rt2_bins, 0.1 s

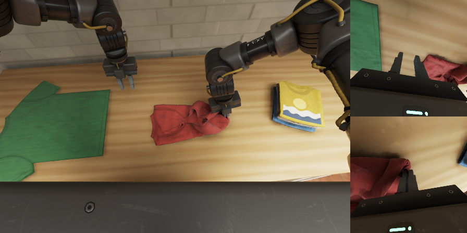R 480 -221 31, 4 -34 -94, 10 -94 34, 4. L 561 196 116, -10 -1 -99, 11 -99 0, 30. Base. Head 0 60. Camera 117 0 642, 50 0 -87, 0 -100 0

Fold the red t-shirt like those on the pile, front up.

0 128 128 128 128 128 128 246 120 122 124 128 128 128 192 128 128 128 128 128
